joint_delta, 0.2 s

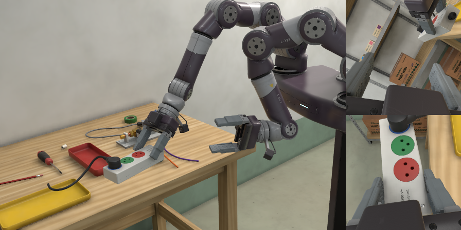R joints -13 49 19 82 -40 -21 25, 635 -1 181, 63 39 -67, 53 -85 1, 64. L joints -39 49 47 108 46 -112 -55, 434 73 227, 100 4 8, 9 -30 -95, 90. Torso joints 796. Base. Camera 794 1066 699, -21 -91 -35, -97 25 -7

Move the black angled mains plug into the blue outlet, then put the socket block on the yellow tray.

R501500502500503496497490 L499500499500500501499500 B546503483
